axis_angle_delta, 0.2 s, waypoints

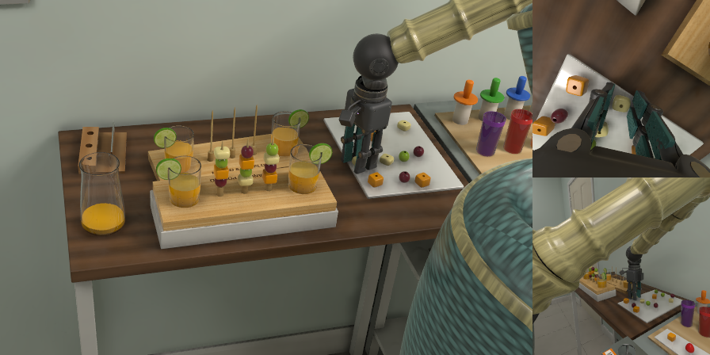R 623 -240 28, -1 0 -100, 100 -8 -1, 33. Base. Camera -300 770 955, 62 -51 -59, -60 -80 7

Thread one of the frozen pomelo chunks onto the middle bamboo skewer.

position: -0.1 0.0 0.1; rotation: -0.02 0.06 -1.00 0.1; gripper: 1.5
base: 0.0 0.0 0.0
